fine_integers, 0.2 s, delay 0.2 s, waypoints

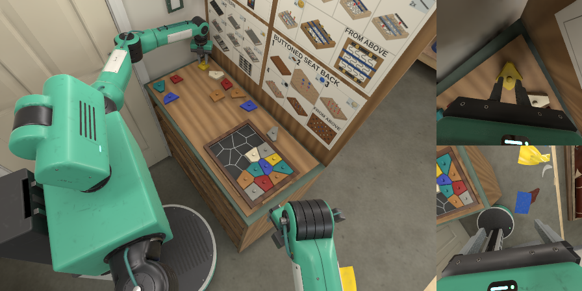R 402 -287 298, 0 0 -100, 0 -100 0, 110. L 601 702 52, 0 0 -100, 81 -59 1, 27. Base. Camera 215 -320 965, 21 47 -86, 90 -44 -2
40249,-28665,29752,31414,2,-30,11000,60131,70234,5184,27951,14203,27,2664,0,0,0

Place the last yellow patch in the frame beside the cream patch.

40262,-28689,29747,31421,1,-16,11000,60118,70269,4127,28088,14193,-60,0,9,-35,-4
